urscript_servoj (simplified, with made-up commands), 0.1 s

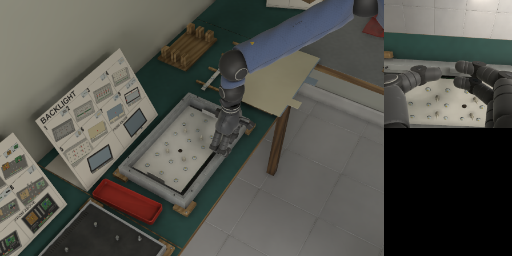R joints 92 32 -111 91 -71 2 59, 815 -184 79, 0 0 -100, 0 100 0, 21, tips 0 -22 159, 15 21 160, -15 21 160. Torso joints 750. Base. Camera 352 763 1304, 37 -57 -74, -84 -54 0
servoj([1.6113, 0.5516, -1.9327, 1.5807, -1.2360, 0.0278, 1.0259])
rq_move(220)
set_thumb([0.000, -0.022, 0.159])
set_index([0.015, 0.021, 0.160])
set_middle([-0.015, 0.021, 0.160])
set_torso([0.750])
set_base([0.000, 0.000, 0.0000])

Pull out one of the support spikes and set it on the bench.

servoj([1.6127, 0.5524, -1.9320, 1.5844, -1.2373, 0.0274, 1.0284])
set_index([0.015, 0.022, 0.160])
set_base([0.038, -0.008, 0.0000])
